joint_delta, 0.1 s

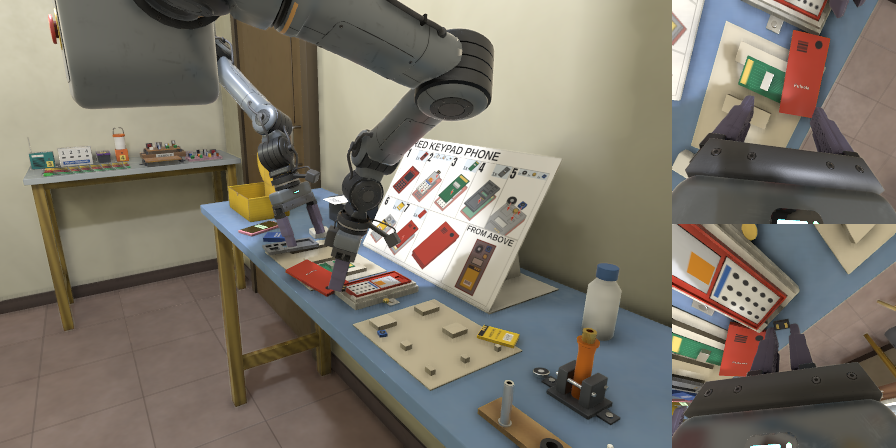R joints 70 12 -113 89 -56 -5 24, 339 6 978, -20 17 -97, -64 -77 0, 19. L joints 80 54 -125 121 -31 -26 -118, 355 185 1029, 20 -28 -94, -96 -23 -13, 80. Torso joints 671. Base. Camera -99 -756 1382, 47 83 -30, 86 -50 -2

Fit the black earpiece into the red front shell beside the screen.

R542476490455481568421494 L501500500501499500501500 B500500500
